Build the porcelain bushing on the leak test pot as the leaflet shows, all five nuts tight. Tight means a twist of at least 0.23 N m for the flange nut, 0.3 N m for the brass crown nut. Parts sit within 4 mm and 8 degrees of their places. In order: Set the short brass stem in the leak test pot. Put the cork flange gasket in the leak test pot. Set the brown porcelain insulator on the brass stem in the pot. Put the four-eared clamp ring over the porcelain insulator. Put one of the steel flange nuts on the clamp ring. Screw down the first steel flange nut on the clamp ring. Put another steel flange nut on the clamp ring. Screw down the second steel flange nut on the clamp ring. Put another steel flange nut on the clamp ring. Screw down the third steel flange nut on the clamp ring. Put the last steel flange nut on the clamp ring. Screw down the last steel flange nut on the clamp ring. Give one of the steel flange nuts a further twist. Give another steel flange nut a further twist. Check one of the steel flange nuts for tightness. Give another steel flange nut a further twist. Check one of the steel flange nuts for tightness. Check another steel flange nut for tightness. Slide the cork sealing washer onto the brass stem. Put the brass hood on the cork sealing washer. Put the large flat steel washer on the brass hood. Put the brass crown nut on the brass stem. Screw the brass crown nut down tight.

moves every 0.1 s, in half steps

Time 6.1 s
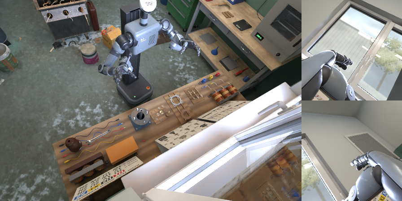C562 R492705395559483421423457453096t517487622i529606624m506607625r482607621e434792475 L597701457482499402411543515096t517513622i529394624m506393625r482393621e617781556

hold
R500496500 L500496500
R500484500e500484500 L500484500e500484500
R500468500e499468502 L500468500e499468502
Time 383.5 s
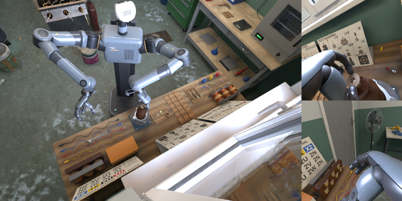C562 R428754347535577447416500445071t517502624i528591625m506591624r487540566e368679432 L522767376497599488414504550015t517476607i526433609m506456568r487458560e574680423

L500512500
L502512501501500498500
L502496501500500500500
hold
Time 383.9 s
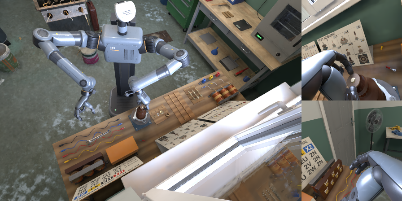C562 R428755347535577447416500445071t517502624i528591625m506591624r487540566e368679432 L521768376498599488414504550015t517476607i526433609m506456568r487458560e574681422

hold
hold
hold
hold
L501500498
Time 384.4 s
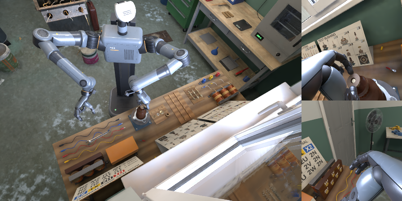C562 R428754348535577447416500445071t517502624i528591625m506591624r487540566e368679432 L521767376498599488414504550015t517476607i526433609m506456568r487458560e574681422

L499502497502500497500
L499504497
L501508498
L501510498
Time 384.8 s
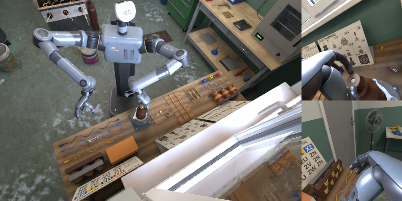C562 R428754348535577447416500445071t517502624i528591625m506591624r487540566e368679432 L521768376499599489414505550015t517476607i526433609m506456568r487458560e573681421

L501508498
hold
L500500500
hold
hold
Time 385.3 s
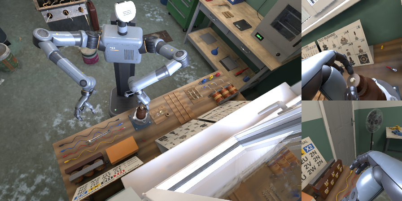C562 R428754348535577447416500445071t517502624i528591625m506591624r487540566e368679432 L521769375499599489414505550015t517476607i526433609m506456568r487458560e573681421

hold
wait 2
L503506500
L503512500
L500514500
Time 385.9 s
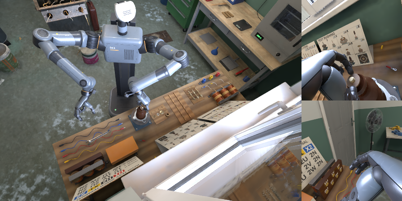C562 R428754348535577447416500445071t517502624i528591625m506591624r487540566e368679432 L521770376499599489414505550015t517476607i526433609m506456568r487458560e573682420

L501514498t500499500i500504498r500500499
Lt500499500i500501499r500500499
Lt500501500i500499500r500500501
Lt500502500i500498500r500500501
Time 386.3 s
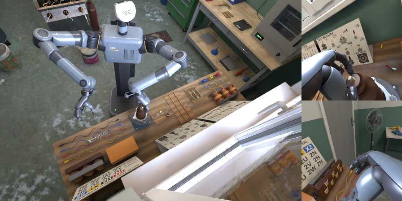C562 R428754348535577447416500445071t517502624i528591625m506591624r487540566e368679432 L521772375499599489414505550015t517476607i526433609m506456568r487458560e572683420

Lt500503500i500497500
Lt500503500i500497500
Lt500506500i500494500m500500501r500500501
Lt500507501m500500504r500501503
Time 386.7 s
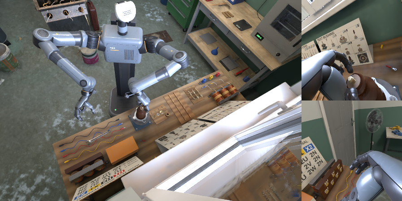C562 R428754348535577447416500445071t517502624i528591625m506591624r487540566e368679432 L522772375499599489414505550022t517481607i526427609m506456568r487458561e572683420

Lt500507501m500500505r500501504
Lt500504501m500500505r500501504
hold
Lt500498500m500500502r500500502
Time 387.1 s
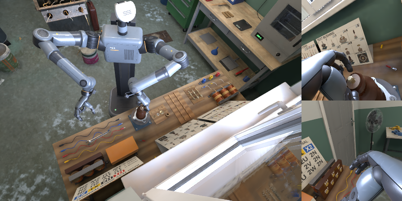C562 R428754347535577447416500445071t517502624i528591625m506591624r487540566e368679432 L522772375499599489414505550028t517485608i527425609m506457574r487460566e572683420

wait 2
Lt500498500
hold
Lt500498499
L502494501
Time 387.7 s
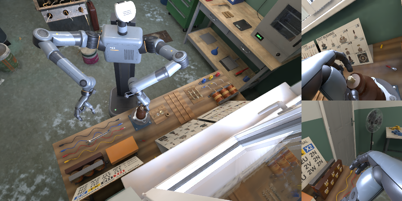C562 R428754348535577447416500445071t517502624i528591625m506591624r487540566e368679432 L521772375499599489414505550026t517483608i527425609m506457574r487459566e572683420

L503478502t501498499
L514472512500498500500i500499500
L534478528502490501500t500501500
L554496542502484501500
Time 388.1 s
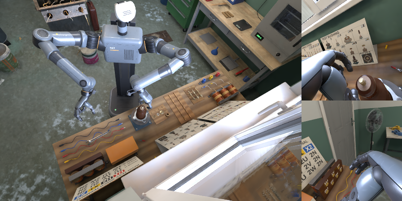C562 R428755347535577447416500445071t517502624i528591625m506591624r487540566e368679432 L526767379499599489411504546025t518482607i527425609m506457574r487459566e576681424

L568520550499480502500
L574540551499476502500t500502501i500499500
L575548550499474502500
L571554545499474502500
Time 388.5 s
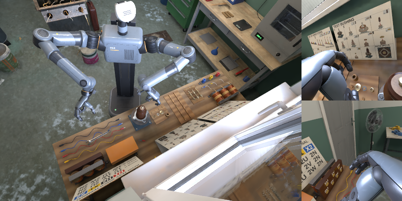C562 R428754348535577447416500445071t517502624i528591625m506591624r487540566e368679432 L543776390499599488404503529028t517484608i527424609m506457574r487459566e586684434

L566562538499474502500
L560572532500474500500e516526509
L556580522500474500500e506530495
L548586511499474502500e501536484
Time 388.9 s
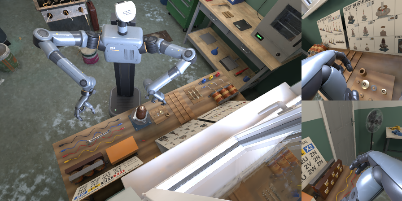C562 R428754348535577447416500445071t517502624i528591625m506591624r487540566e368679432 L556792396501599487401502510028t517484608i527424609m506457574r487459566e590690436

L539592503499474502500
L536594498499476502500
L534594497499476502500
L532588496499478502500
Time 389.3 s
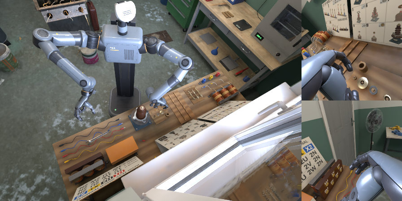C562 R428755347535577447416500445071t517502624i528591625m506591624r487540566e368678431 L564813396502599487400501491028t517484608i527424609m506457574r487459566e589701430

L529578496499484502500
L526564498499490502500
L519548501
L512530501
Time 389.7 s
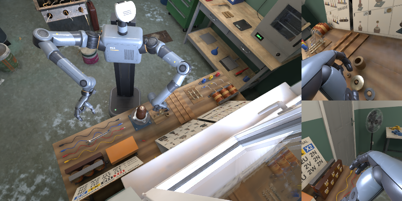C562 R428754347535577447416500445071t517502624i528591625m506591624r487540566e368678431 L569826395502599487401500485028t517484608i527424609m506457574r487459566e587710427

L504512501
hold
hold
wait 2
L506510499498500499500
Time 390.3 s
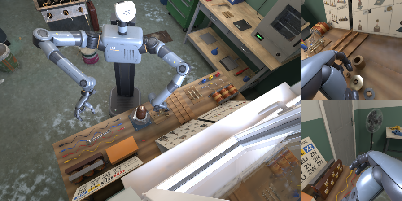C562 R428754348535577447416500445071t517502624i528591625m506591624r487540566e368678431 L569827395502599487401500485028t517484608i527424609m506457574r487459566e587711427

L508520499
L506524502
L502520501
L500512500
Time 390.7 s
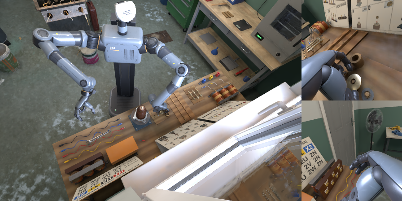C562 R428754347535577447416500445071t517502624i528591625m506591624r487540566e368678431 L570831395503599486401500485028t517484608i527424609m506457574r487459566e586714426

hold
hold
Lt500497500i500503500
Lt500495500i500505500
Li500505500
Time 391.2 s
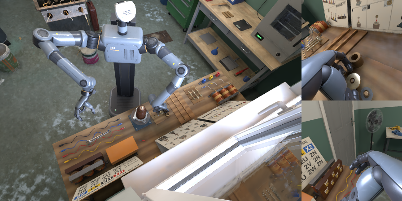C562 R428754348535577447416500445071t517502624i528591625m506591624r487540566e368678431 L570832395503599486401500485024t517482608i526426609m506457574r487459566e586714426

Lt500496500i500505500
Li500505500
Lt500502499i500501499
Lt500500499i500502499m500500499r500500499
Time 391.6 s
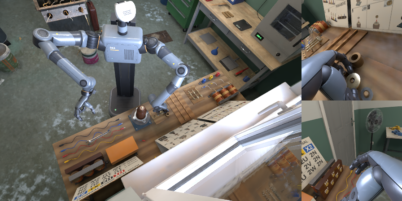C562 R428754348535577447416500445071t517502624i528591625m506591624r487540566e368678431 L570832395503599486401500485021t517481608i526430609m506457574r487459566e586714426

Lt500499499m500500497r500500497
Lt500497499i500503499
Li500504499m500500497r500500497
Lm500500497r500500497
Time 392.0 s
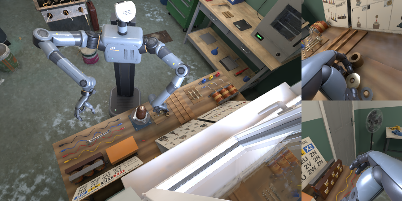C562 R428754348535577447416500445071t517502624i528591625m506591624r487540566e368678431 L570832395503599486401500485019t517479607i526431609m506456571r487459563e586714426

Lt500498500m500500497
Lm500500497r500499498
L500500500r500499498
L500494500
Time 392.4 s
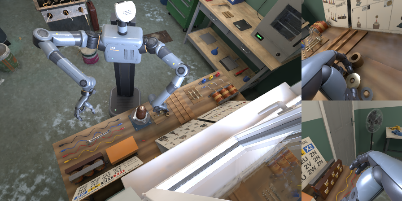C562 R428754348535577447416500445071t517502624i528591625m506591624r487540566e368678431 L570831395503599486401500485019t517479608i526431609m506456568r487458560e586714426

L500484500
L500470500e507474505
L498456499
L487436498500506500500
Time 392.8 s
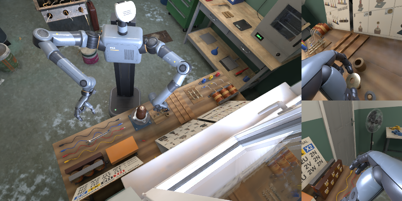C562 R428754347535577447416500445071t517502624i528591625m506591624r487540566e368678431 L569824395502599486401500486019t517479608i526431609m506456567r487458560e587709427

L470420494500516500500
L457414492500524500500
L448412491500528500500
L444412490500528500500
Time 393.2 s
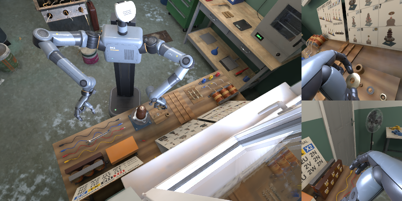C562 R428754348535577447416500445071t517502624i528591625m506591624r487540566e368678431 L560805393499599485400500504019t517479608i526431609m506456567r487458560e589699431

L442414489500528500500
L443414487500530500500
L445414488500530500500e494454513
L444414490500530500500
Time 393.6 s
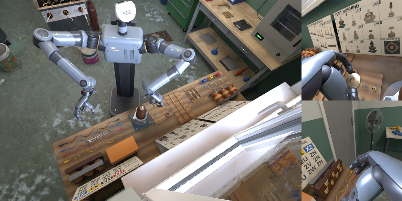C562 R428755347535577447416500445071t517502624i528591625m506591624r487540566e368679431 L547786391496599486403500526019t517479608i526431609m506456567r487458560e589689434

L444414490501530498500
L445412488500530500500
L444418486500528500500
L444436478500522500500
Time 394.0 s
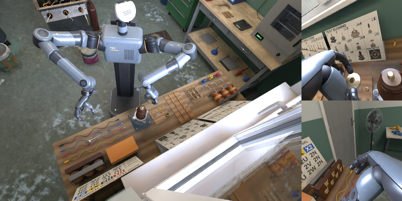C562 R428754348535577447416500445071t517502624i528591625m506591624r487540566e368679432 L535767388494599487411501546019t517479608i526431609m506456567r487458560e588681437

L447458468500516500500
L456482465500510500500
L470500469
L485506483
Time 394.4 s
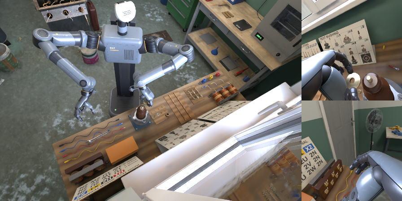C562 R428755347535577447416500445071t517502624i528591625m506591624r487540566e368679432 L526764381494599488414501551019t517479608i526431609m506456567r487458560e582679431

hold
hold
hold
L496500492502500501500e492494494
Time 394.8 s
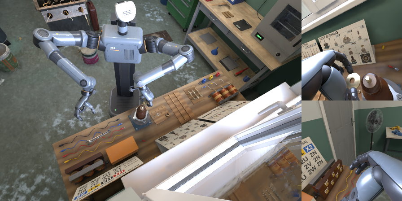C562 R428754348535577447416500445071t517502624i528591625m506591624r487540566e368679432 L526764381493599487414500551019t517479608i526431609m506456567r487458560e581679430

L487502484
L480504476504500501500
L478506475
L487508481503500500500
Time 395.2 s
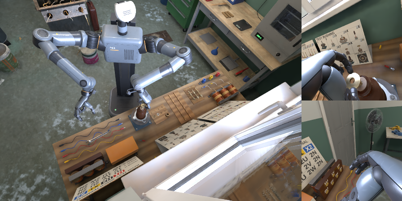C562 R428755347535577447416500445071t517502624i528591625m506591624r487540566e368678431 L522765376493599490414499551019t517479608i526431609m506456567r487458560e577679426

L492510490
hold
hold
hold
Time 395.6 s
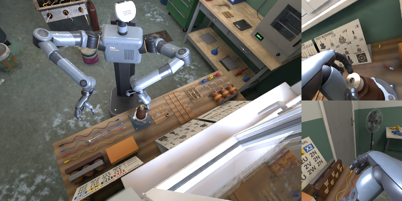C562 R428754348535577447416500445071t517502624i528591625m506591624r487540566e368678431 L521767376493599491414499551019t517479608i526431609m506456567r487458560e576680424

L498502499
L498506499
L498510499
L500512500
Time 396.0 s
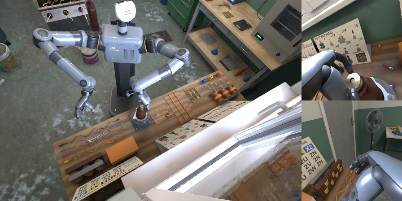C562 R428754347535577447416500445071t517502624i528591625m506591624r487540566e368678431 L521768375493599491414499551019t517479608i526431609m506456567r487458560e576681423

L500510500
L500506500
hold
hold
hold
